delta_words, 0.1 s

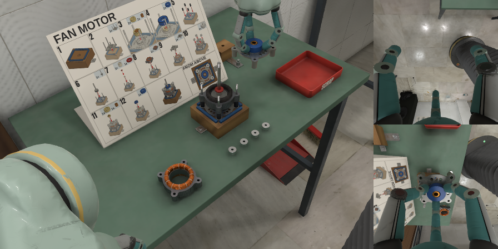R 119 456 684, 0 100 0, 18 1 -98, 34, tips 0 -24 146, 22 13 146, -21 13 146. L -126 444 125, 0 100 0, 35 0 94, 142, tips 0 82 147, 71 -41 147, -71 -41 147. Base. Camera 676, -5 72 69, 100 7 0

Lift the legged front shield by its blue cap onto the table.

R right 47 down 51 away 11 tipaway 0 close 15t500512495i483491492m516492492 L right 0 B500500500
